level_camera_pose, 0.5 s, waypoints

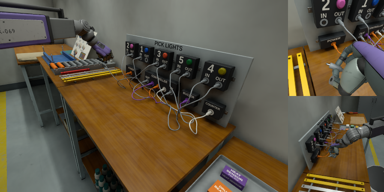R -230 240 937, -9 88 47, 98 16 -9, 0, tips 17 38 104, 20 58 102, 7 32 70, -7 29 63, -17 31 56. Base. Camera 390, 3 46 89, 100 -6 0
R442560484491588547598516491000t500500500i500500500m500500500r500500500l500500500 B500500500

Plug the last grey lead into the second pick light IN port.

R459554492522589541572514432000t503524481i505480483r500500499l501500500
